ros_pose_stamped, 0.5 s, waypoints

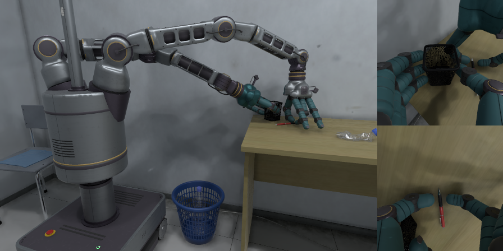R 470 -984 754, -7 -4 -100, -89 -44 8, 26, tips 0 -28 208, 37 164 207, 0 26 211, -37 164 207. L 518 -849 823, 56 -68 -47, -77 -63 0, 71, tips 0 52 232, 37 -49 235, 0 -48 234, -37 -46 235. Camera -897 -863 1106, 91 33 -27, 33 -94 -3
right_pose: {position: {x: 0.4698, y: -0.9841, z: 0.7541}, orientation: {x: 0.849, y: -0.528, z: -0.019, w: 0.033}}
right_gripper: {position: 0.0259}
right_thumb: {thumb_x: 0.0000, thumb_y: -0.0280, thumb_z: 0.2077}
right_index: {index_x: 0.0368, index_y: 0.1642, index_z: 0.2067}
right_middle: {middle_x: 0.0000, middle_y: 0.0262, middle_z: 0.2107}
right_ring: {ring_x: -0.0368, ring_y: 0.1638, ring_z: 0.2066}
left_pose: {position: {x: 0.5180, y: -0.8487, z: 0.8226}, orientation: {x: 0.777, y: -0.366, z: 0.463, w: 0.220}}
left_gripper: {position: 0.0714}
left_thumb: {thumb_x: 0.0000, thumb_y: 0.0519, thumb_z: 0.2321}
left_index: {index_x: 0.0368, index_y: -0.0494, index_z: 0.2348}
left_middle: {middle_x: 0.0000, middle_y: -0.0478, middle_z: 0.2345}
left_ring: {ring_x: -0.0368, ring_y: -0.0465, ring_z: 0.2347}

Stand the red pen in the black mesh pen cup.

right_pose: {position: {x: 0.4708, y: -0.9849, z: 0.7531}, orientation: {x: 0.849, y: -0.528, z: -0.019, w: 0.033}}
right_gripper: {position: 0.0113}
right_thumb: {thumb_x: 0.0000, thumb_y: -0.0214, thumb_z: 0.2076}
right_index: {index_x: 0.0369, index_y: 0.1646, index_z: 0.2065}
right_middle: {middle_x: 0.0000, middle_y: 0.0170, middle_z: 0.2107}
right_ring: {ring_x: -0.0369, ring_y: 0.1638, ring_z: 0.2066}
left_pose: {position: {x: 0.5188, y: -0.8494, z: 0.8231}, orientation: {x: 0.777, y: -0.363, z: 0.465, w: 0.220}}
left_gripper: {position: 0.0562}
left_thumb: {thumb_x: 0.0000, thumb_y: 0.0474, thumb_z: 0.2313}
left_index: {index_x: 0.0369, index_y: -0.0453, index_z: 0.2340}
left_middle: {middle_x: 0.0000, middle_y: -0.0463, middle_z: 0.2339}
left_ring: {ring_x: -0.0369, ring_y: -0.0460, ring_z: 0.2347}
